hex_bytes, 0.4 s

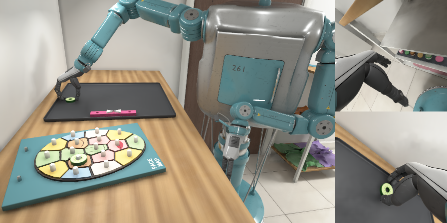R -397 360 875, 0 100 0, -100 0 -4, 42, tips 16 19 125, 24 76 125, 6 76 126. L 251 527 664, 4 99 14, 31 -14 94, 96, tips 15 12 123, 21 -106 124, 4 -106 125. Base. Camera 1181, 2 42 91, 100 -6 0

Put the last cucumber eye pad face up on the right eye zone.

7FA80181B800800800B257F48278018007D88007FF7BA800800800800800800800000800800800800800800800800800800800800
